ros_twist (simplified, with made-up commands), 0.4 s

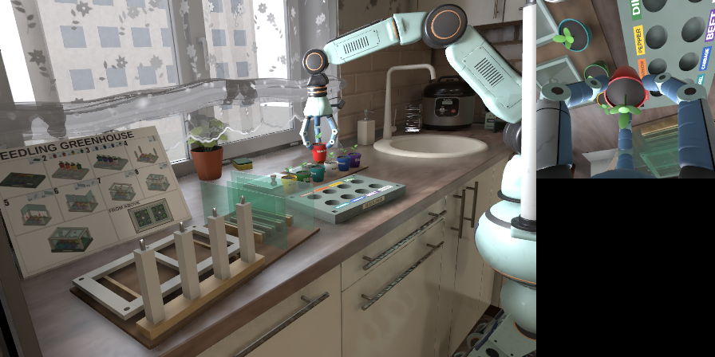R 488 282 164, 0 -1 -100, -70 71 0, 45, tips 0 -30 146, 26 15 145, -27 15 146. Base. Camera -251 1159 397, 72 -63 -28, -67 -74 -7

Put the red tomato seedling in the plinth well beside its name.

twist: {linear: {x: -0.106, y: 0.192, z: -0.084}, angular: {x: 0.00, y: 0.00, z: 0.42}}
gripper: {position: 0.029}
thumb: {thumb_x: 0.000, thumb_y: 0.000, thumb_z: 0.000}
index: {index_x: 0.000, index_y: 0.000, index_z: 0.000}
middle: {middle_x: 0.000, middle_y: 0.000, middle_z: 0.000}
cmd_vel: {linear: {x: 0.000, y: 0.000}, angular: {z: 0.000}}
